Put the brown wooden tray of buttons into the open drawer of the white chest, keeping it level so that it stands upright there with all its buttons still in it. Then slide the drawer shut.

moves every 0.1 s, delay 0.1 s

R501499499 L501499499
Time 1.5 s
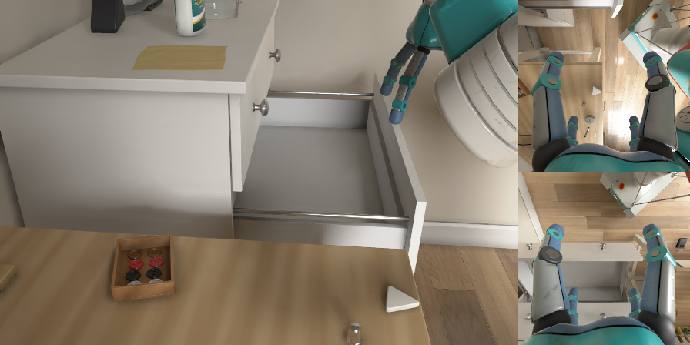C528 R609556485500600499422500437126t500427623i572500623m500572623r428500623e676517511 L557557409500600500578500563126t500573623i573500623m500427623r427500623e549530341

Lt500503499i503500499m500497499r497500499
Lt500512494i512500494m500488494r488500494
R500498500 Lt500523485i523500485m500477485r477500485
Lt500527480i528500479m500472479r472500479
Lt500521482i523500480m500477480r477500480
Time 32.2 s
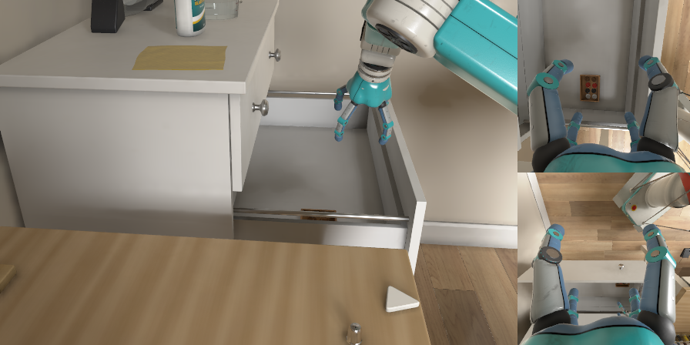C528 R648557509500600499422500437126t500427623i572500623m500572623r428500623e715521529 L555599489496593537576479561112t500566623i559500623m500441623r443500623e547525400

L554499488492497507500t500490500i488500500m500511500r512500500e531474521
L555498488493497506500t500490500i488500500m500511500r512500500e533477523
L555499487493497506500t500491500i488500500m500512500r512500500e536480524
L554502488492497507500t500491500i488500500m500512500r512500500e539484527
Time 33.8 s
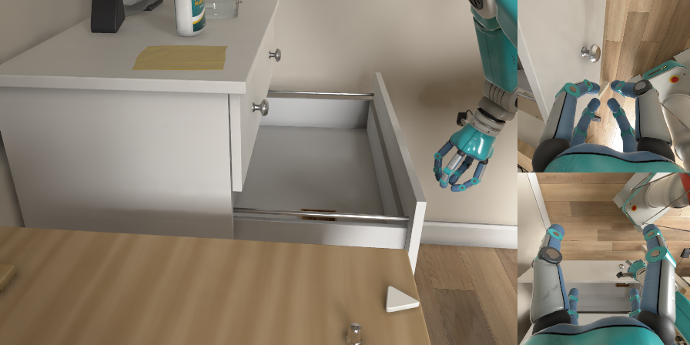C528 R648556509500600500422500437126t500427623i572500623m500572623r428500623e716521529 L598627477466594504568522570026t500522623i517500622m500483622r483500622e585521438

Lt500499501i502500501m500498501r497500501
Lt500501502
R501497499 Lm500492503
hold
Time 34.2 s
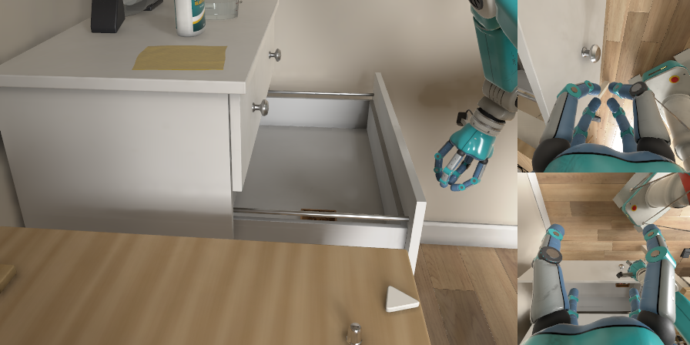C528 R648556509500600499422500437126t500427623i572500623m500572623r428500623e715521529 L598627477466594504568522570022t500519623i517500622m500483622r483500622e585521437

hold
Li501500500
hold
L498499500
L491499501501499503500
L482499501502498506500e505497500
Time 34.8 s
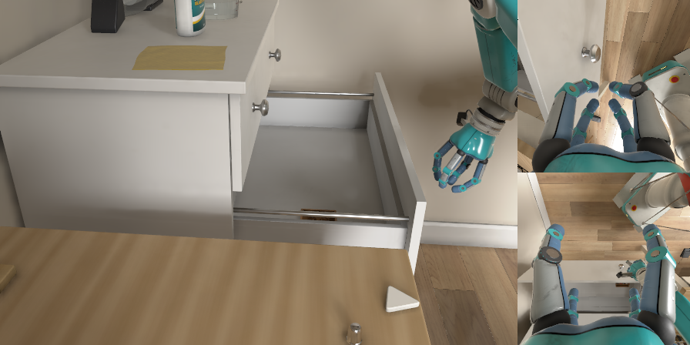C528 R648556509500600499422500437126t500427623i572500623m500572623r428500623e716521528 L598627477466594504568522570025t500519624i519500623m500481623r480500623e585521437

L473499502503498509500
L464500503504498512500
R500499499 L456500504505497515500e496507503
L451500504506496516500e482515502
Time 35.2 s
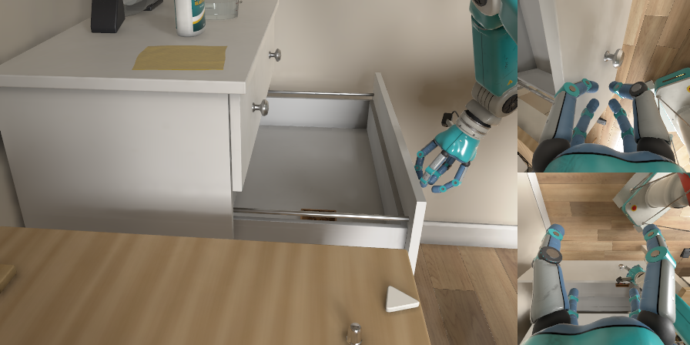C528 R648556509500600499422500437126t500427623i572500623m500572623r428500623e716521528 L586627479455589507563527573025t500519624i518500623m500481623r480500623e587520438

L443501503506495517500i509500503e469522500
L444502504506496517500i511500504e465526498
L447501505506496517500i511500503e465530497
L449501505506496516500i510500503e466531495
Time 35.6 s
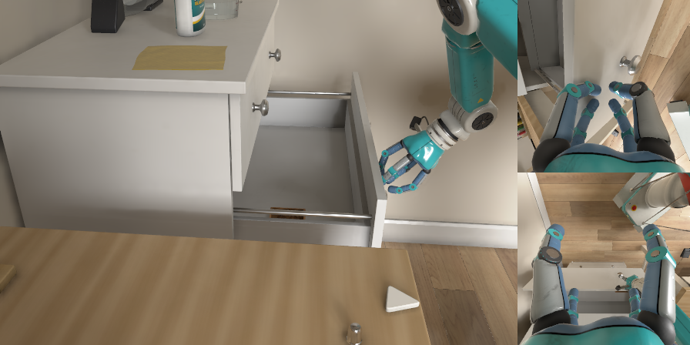C528 R648556509500600500422500437126t500427623i572500623m500572623r428500623e715521528 L565628481435575511552534578025t500519624i515500622m500481623r480500623e577528438

L448500504506496516500i511500503e467533493
L447500504506496517500i512500504e469536492
L447501505506496517500i512500504e474534493
Re501497499 L447500505506496517500i513500504e479532495
